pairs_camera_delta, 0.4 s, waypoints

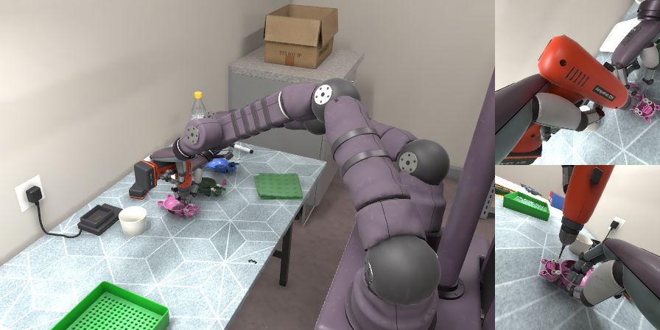R -199 114 1396, -15 98 12, -76 -4 -64, 0, tips 16 36 139, 24 50 141, 7 50 140, -9 36 58, -23 36 52. L -238 63 1229, -26 87 41, 73 46 -52, 0, tips 56 -43 129, 17 -22 104, 5 -25 73, -8 -22 68, -19 -20 78. Camera 1505, 2 -87 -50

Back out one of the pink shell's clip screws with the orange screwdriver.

R: position x=+1 y=+4 z=+2 rotation rx=+0.2 ry=+0.0 rz=-0.2 thumb thumb_x=+1 thumb_y=+23 thumb_z=-9 index index_x=-3 index_y=-12 index_z=-6 middle middle_x=-1 middle_y=-13 middle_z=-7 ring ring_x=+0 ring_y=+0 ring_z=+0 little little_x=+0 little_y=+0 little_z=+0 | L: position x=+0 y=+4 z=+2 rotation rx=+0.2 ry=+0.1 rz=-0.2 thumb thumb_x=+15 thumb_y=-8 thumb_z=-10 index index_x=+0 index_y=+0 index_z=+0 middle middle_x=-1 middle_y=-4 middle_z=-3 ring ring_x=-1 ring_y=-4 ring_z=-3 little little_x=+1 little_y=+2 little_z=-7
